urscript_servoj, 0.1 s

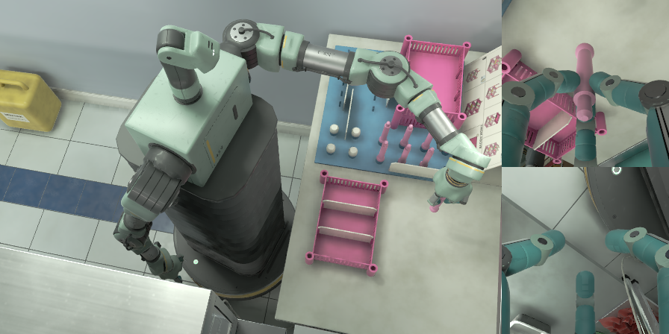R joints -26 11 -8 38 -141 18 118, -71 -290 479, -3 7 -100, 89 46 0, 40, tips 0 -28 147, 24 14 147, -24 14 147. L joints 90 16 -95 50 -120 104 0, 651 161 1066, 0 0 -100, 100 -2 0, 11, tips 0 12 145, 12 -7 146, -13 -7 146. Torso joints 502. Base. Camera 525 -447 2428, -25 31 -92, 88 47 -8
servoj([-0.4581, 0.1935, -0.1469, 0.6656, -2.4594, 0.3068, 2.0624]) # right
rq_move(184) # right
set_thumb([0.000, -0.028, 0.147]) # right
set_index([0.024, 0.014, 0.147]) # right
set_middle([-0.024, 0.014, 0.147]) # right
servoj([1.5644, 0.2804, -1.6526, 0.8665, -2.0948, 1.8123, 0.0015]) # left
rq_move(235) # left
set_thumb([0.000, 0.012, 0.145]) # left
set_index([0.012, -0.007, 0.146]) # left
set_middle([-0.013, -0.007, 0.146]) # left
set_torso([0.502])
set_base([0.000, 0.000, 0.0000])

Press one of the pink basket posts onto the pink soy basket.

servoj([-0.4592, 0.1935, -0.1461, 0.6674, -2.4613, 0.3078, 2.0634]) # right
rq_move(183) # right
servoj([1.5589, 0.1701, -1.6537, 0.8952, -2.0972, 1.8058, -0.0044]) # left
rq_move(232) # left
set_thumb([0.000, -0.008, 0.133]) # left
set_index([-0.017, 0.009, 0.124]) # left
set_middle([0.015, 0.009, 0.125]) # left
set_base([0.000, 0.000, -0.0002])
